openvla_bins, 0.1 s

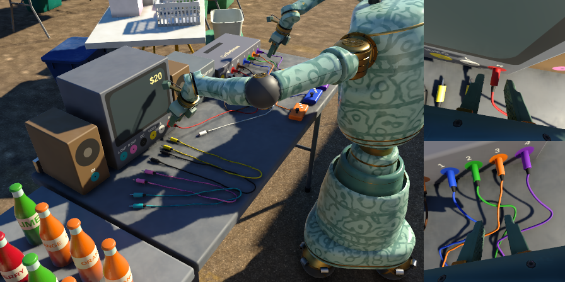R 280 -413 1782, -28 64 72, 54 -51 67, 32. L -133 -74 1371, -38 51 77, 59 -51 63, 32. Base. Camera 804, -4 -81 -59

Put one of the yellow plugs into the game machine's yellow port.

128 128 128 128 128 128 73 132 133 118 124 130 119 73 128 128 128
